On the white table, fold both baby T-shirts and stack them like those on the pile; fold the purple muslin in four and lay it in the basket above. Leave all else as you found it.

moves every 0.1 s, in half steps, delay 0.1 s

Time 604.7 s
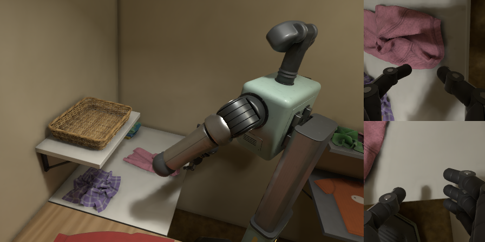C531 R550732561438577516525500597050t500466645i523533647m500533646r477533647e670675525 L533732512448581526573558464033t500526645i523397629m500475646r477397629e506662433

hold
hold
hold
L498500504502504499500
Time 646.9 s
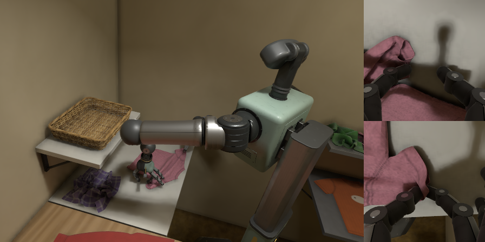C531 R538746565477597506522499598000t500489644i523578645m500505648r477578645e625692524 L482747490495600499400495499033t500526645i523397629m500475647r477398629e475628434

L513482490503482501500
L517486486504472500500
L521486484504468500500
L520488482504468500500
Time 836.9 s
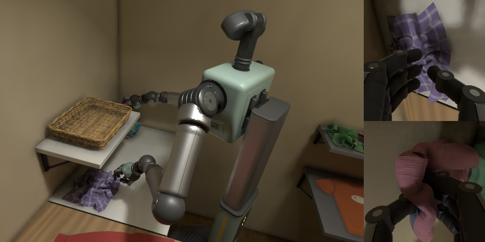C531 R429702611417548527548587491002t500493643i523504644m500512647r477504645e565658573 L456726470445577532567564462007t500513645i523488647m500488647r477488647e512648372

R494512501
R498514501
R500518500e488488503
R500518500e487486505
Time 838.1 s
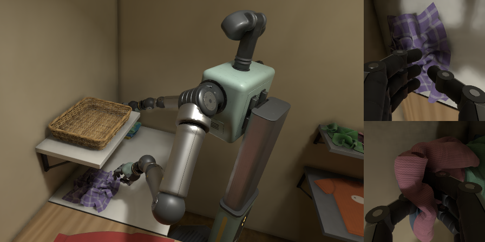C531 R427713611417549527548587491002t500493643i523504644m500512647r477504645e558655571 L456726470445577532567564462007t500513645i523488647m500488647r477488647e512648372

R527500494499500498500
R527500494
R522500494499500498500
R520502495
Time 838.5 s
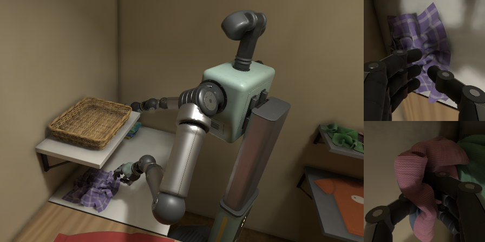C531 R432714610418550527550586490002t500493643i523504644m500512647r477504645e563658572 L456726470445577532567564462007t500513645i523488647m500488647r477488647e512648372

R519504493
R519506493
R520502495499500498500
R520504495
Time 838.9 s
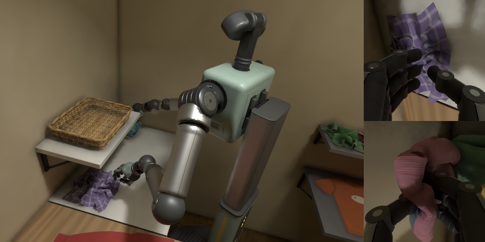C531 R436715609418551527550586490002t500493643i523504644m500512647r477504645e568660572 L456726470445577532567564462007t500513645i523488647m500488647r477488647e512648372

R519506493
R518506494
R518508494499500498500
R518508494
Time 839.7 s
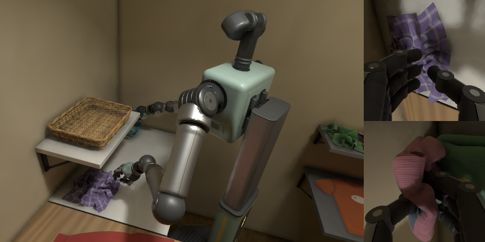C531 R442719606419553527552585489002t500493643i523503644m500512647r477504645e574663573 L456726470445577532567564462007t500513645i523488647m500488647r477488647e512648372

R503498501500500500500
hold
hold
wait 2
R508502498
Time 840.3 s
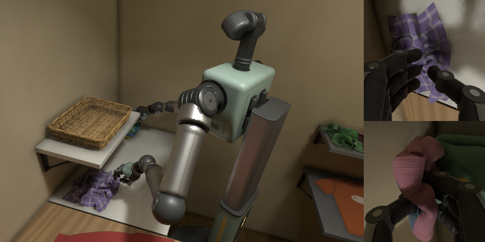C531 R442719606420553526552584489002t500493643i523503644m500512647r477504645e575663573 L456726470445577532567564462007t500513645i523488647m500488647r477488647e512648372

R511506496499500498500
R514510496498500497500e503506494
R514508496500500496500
R513510495500500496500
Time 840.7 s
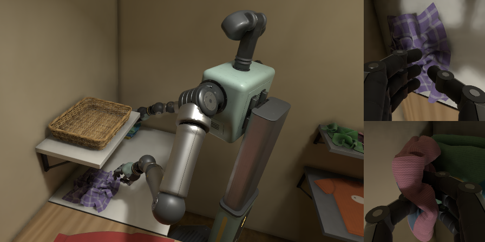C531 R444721606421555526554583488002t500493643i523503644m500512647r477504645e576664572 L456726470445577532567564462007t500513645i523488647m500488647r477488647e512648372

R514508496498500497500
R513510495498500497500
R511510496498500497500
R511510496498500497500
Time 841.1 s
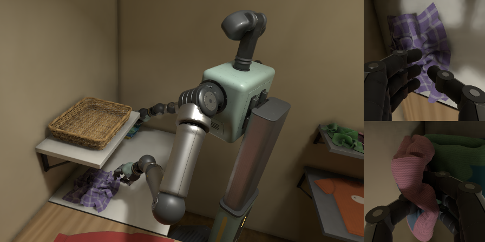C531 R447724605422558526557582487002t500493643i523503644m500512647r477504645e577665572 L456726470445577532567564462007t500513645i523488647m500488647r477488647e512648372

R512508497500500496500
R512508497500500496500
R511508498498500497500
R508506498498500497500
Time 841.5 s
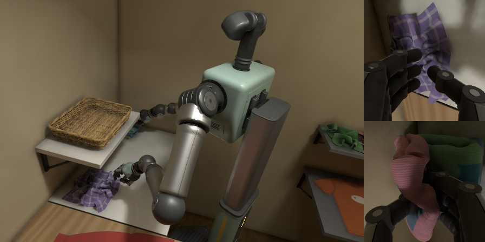C531 R449726604424560525559580487001t500493643i523503644m500512647r477504645e578665572 L456726470445577532567564462007t500513645i523488647m500488647r477488647e512648372

hold
hold
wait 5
R501496502t500508496i500501500m500492497r500499499
Rt500497500i500508502m500500499r500507501
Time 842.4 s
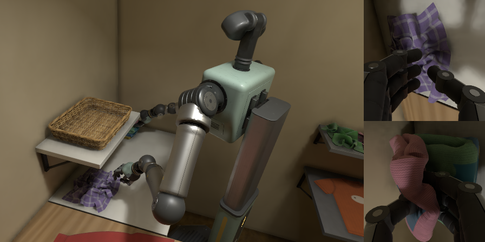C531 R449727604425562525560579486002t500493643i523503644m500512647r477504645e578665572 L456726470445577532567564462007t500513645i523488647m500488647r477488647e512648372

R500494500t500486502i500517503m500508500r500516502
R500494500t500482502i500519502m500511500r500518502
R498494501t500483502m500511500r500514501
R500496500t500490500i500507500m500506500r500507500
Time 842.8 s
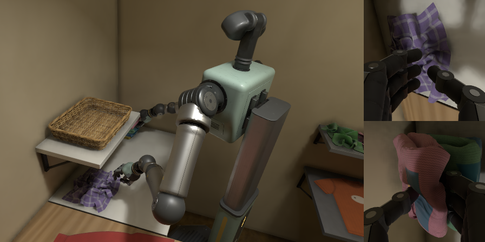C531 R448726604425562525560579486021t500481645i523520646m500520647r477520647e578665572 L456726470445577532567564462007t500513645i523488647m500488647r477488647e512648372

R500496500
R500494500t500499500
R500494500
hold
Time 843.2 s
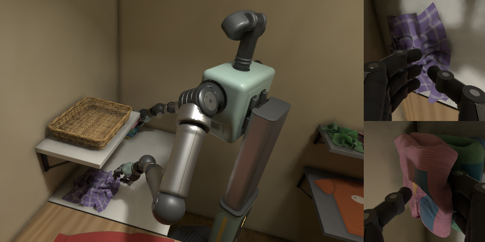C531 R448725604425562525560579486032t500474645i523524647m500524647r477524646e577665572 L456726470445577532567564462007t500513645i523488647m500488647r477488647e512648372

R511496496
R523498491
R529500490
R530498492
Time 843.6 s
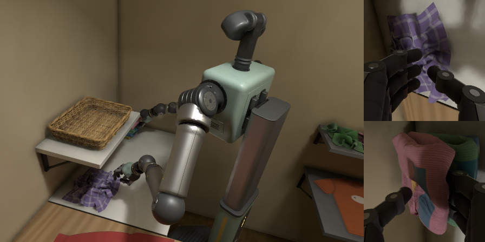C531 R450725603425562525560579486032t500474645i523524647m500524647r477524646e579665573 L456726470445577532567564462007t500513645i523488647m500488647r477488647e512648372

R529498490
R527500491
R528500488
R530498487
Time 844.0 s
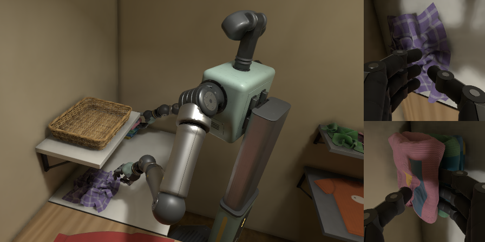C531 R456726601425562525560579486032t500474645i523524647m500524647r477524646e586667573 L456726470445577532567564462007t500513645i523488647m500488647r477488647e512648372

R533494485500502500500e534512492
R539490480500506500500e540514489
R540486477500508500500e542510492
R537486476500506500500e538506494
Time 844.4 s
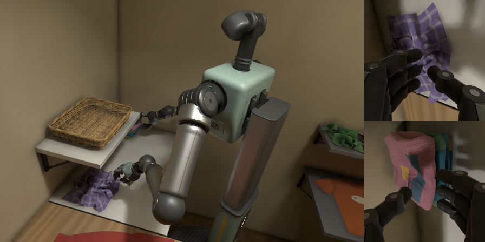C531 R463724597426562527560579484032t500474645i523524647m500524647r477524646e594669572 L456726470445577532567564462007t500513645i523488647m500488647r477488647e512648372

R524490486
R510496497
hold
hold
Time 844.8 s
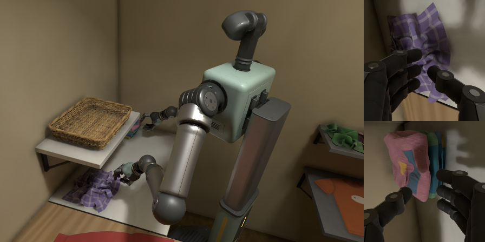C531 R467723595427562528560579483032t500475645i523524647m500524647r477524646e599670571 L456726470445577532567564462007t500513645i523488647m500488647r477488647e512648372

R502498499
hold
hold
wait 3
R508496486490512503500t500504500i500497500m500496500r500497500 L497500488
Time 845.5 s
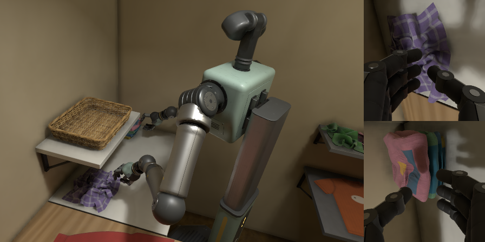C531 R467723595427562528560579483032t500475645i523524647m500524647r477524646e599670571 L456726470445577532567564462007t500513645i523488647m500488647r477488647e512648372

R514494471481524504500t500507500i500493500m500493500r500493500 L493504476499500498500
R517494462477528504500t500510500i500490500m500490500r500490500 L492506470
R517494465478528506500t500505500i500495500m500495500r500494500 L492504470499500498500
R518494467478530506500t500505500i500495500m500494500r500495500 L490504471498500497500
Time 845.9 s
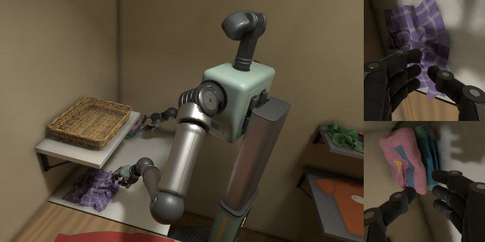C531 R470722589430564531553576463018t500481645i523517647m500517647r477517647e601673567 L454727465445578531567563461007t500513645i523488647m500488647r477488647e510645370

R517494469479528503500t500502500i500499500m500499500r500499500 L491504473
R518494467479528503500t500506498i500497499m500496499r500497499 L491504473499502498500
R516494468478528506500t500503500i500498500m500498500r500498500e500514456 L493506472
R517496474476528507500t500504498i500498499m500497499 L490504471499500498500
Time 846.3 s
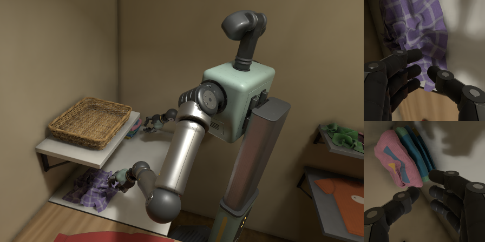C531 R473721582435567535541570441010t500485644i523514646m500513646r477514646e602676559 L451728460447579531568562460007t500513645i523488647m500488647r477488647e507639367

R519496485476526507500t500508497i500496499m500495499r500496499 L492504470498500497500
R519496489476526507500t500499500i500501500m500501500r500501500 L491504473
R517498490477526509500t500502500i500499500m500499500r500498500 L491504473499500498500
R517496490477524509500t500496502i500500501m500502501r500501501 L491504473499500498500
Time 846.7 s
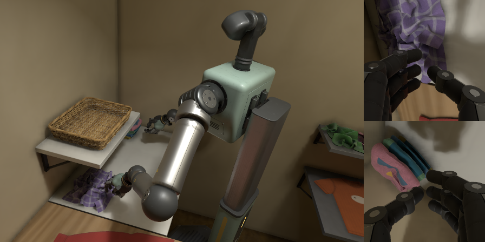C531 R477721579438570535524559423004t500489643i523512646m500511646r477512646e603678550 L449729453448580531569560459007t500513645i523488647m500488647r477488647e504634365

R519496489477526509500 L494504473
R518496487476526507500 L498500485499500498500
R517496490476524507500e501508458
R517496490477524509500e502508455 L500498500
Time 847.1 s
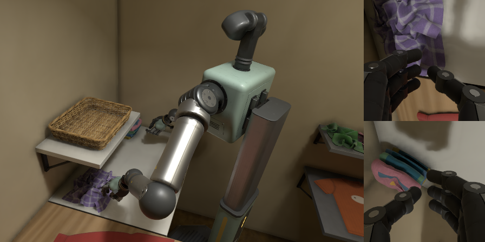C531 R480720576440573534505545411007t500487645i523512647m500512647r477512647e604680543 L448730449450581530570559459007t500513645i523488647m500488647r477488647e503630363

R517498490475528510500e499504454
R510498494463544517500e487502438
R505498497452560525500e474500418
R502498499447568528500
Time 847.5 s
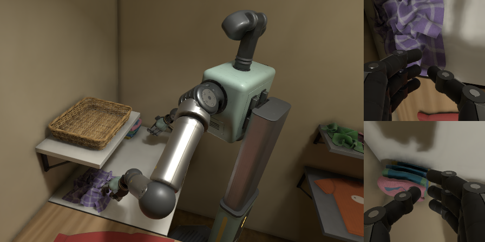C531 R483720575441575532476521405008t500486645i523512647m500512647r477512647e604681532 L447730449450581530570559459007t500513645i523488647m500488647r477488647e502630363

R502498499447570528500e466494425
R503500501447570528500e481496460
R504500502446572531500e493498488
R504498502446570531500e499500498
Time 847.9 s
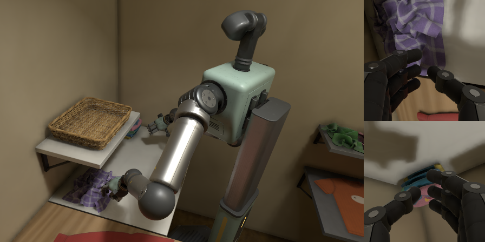C531 R483720575442575532432476431008t500486645i523512647m500512647r477512647e598680517 L447730449450581530570559459007t500513645i523488647m500488647r477488647e502630363

R503498501445570529500e497500499
R502498499445570529500e497500499
R502498499445570529500e499498498
R503500498447570528500e499500498
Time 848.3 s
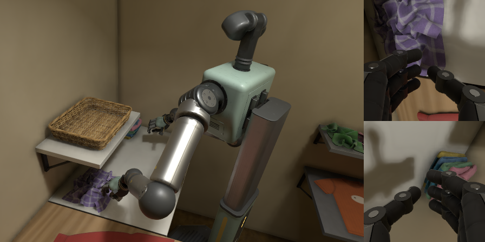C531 R483720575442575532419442489008t500486645i523512647m500512647r477512647e597680516 L447730449450581530570559459007t500513645i523488647m500488647r477488647e502630363

R503500501449566527500e499500498
R503498501469540518500e500500500
R503498501488516507500
hold
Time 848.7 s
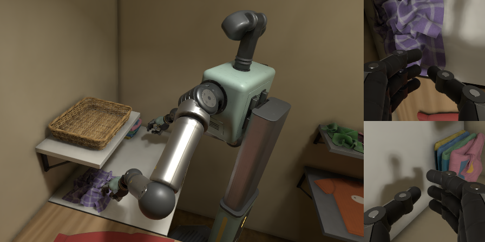C531 R483720575442575532434434536008t500486645i523512647m500512647r477512647e597680516 L447730449450581530570559459007t500513645i523488647m500488647r477488647e502630363

hold
R503498501
Re509502516
Re513504527
hold
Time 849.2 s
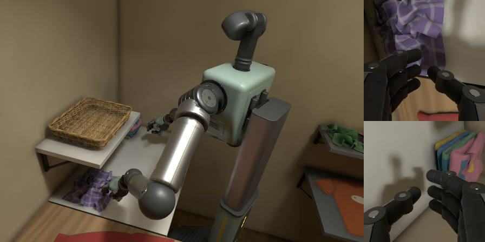C531 R483720575442575532434434536008t500486645i523512647m500512647r477512647e598680517 L447730449450581530570559459007t500513645i523488647m500488647r477488647e502630363

hold
hold
hold
L503498501
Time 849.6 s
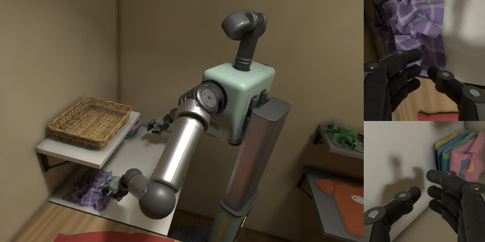C531 R483720575442575532434434536008t500486645i523512647m500512647r477512647e599680519 L447730449450581530570559459007t500513645i523488647m500488647r477488647e502630363

L502498503 B500500501
L500498507498502501500 B499500503
L497498511 B498499506
L497498515500502500500 B498499508
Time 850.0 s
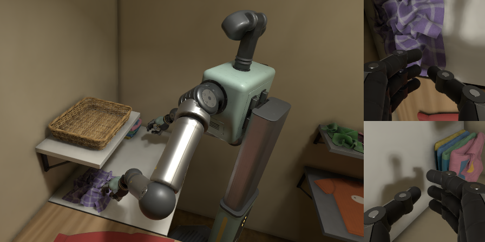C531 R482720574442575531434434536008t500486645i523512647m500512647r477512647e599680519 L447730449449581530570559459007t500513645i523488647m500488647r477488647e503631363

L497498518500504500500 B498499509
L494498522500506500500 B497499510
L490498527e485512511 B496499512
L489496529501506502500 B495499514
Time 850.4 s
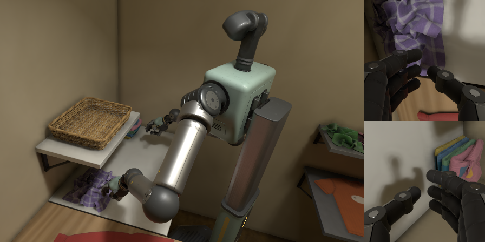C531 R481720571441575530433434534008t500486645i523512647m500512647r477512647e598680519 L447730449450581530570559458007t500513645i523488647m500488647r477488647e505633363

L488496532501506502500 B495498516
L488498535500506500500 B495498518
L487498538500508500500 B495498519
L486498540500508500500 B494498520
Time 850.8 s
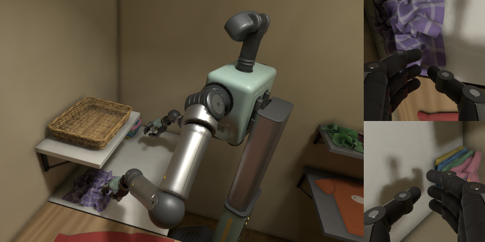C531 R478720566440575527432434531008t500486645i523512647m500512647r477512647e598681519 L447730449449581530570559459007t500513645i523488647m500488647r477488647e510638362

L484498544500508500500 B494497521
L484496544500508500500 B494497521
L483498547502510499500 B493498522
L481498548502510499500 B493498524
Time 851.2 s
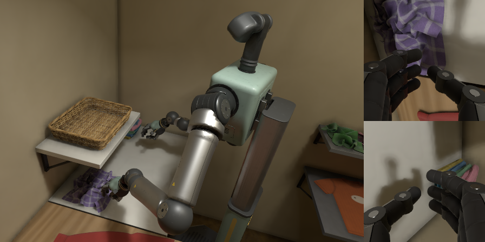C531 R475720559438575523430434527008t500486645i523512647m500512647r477512647e598681519 L447730449449581529570559459007t500513645i523488647m500488647r477488647e517644362

L483498547500510500500 B493497524
L481496548500510500500 B493497524
L481496550500510500500 B493498524
L482498549500508500500 B493498524
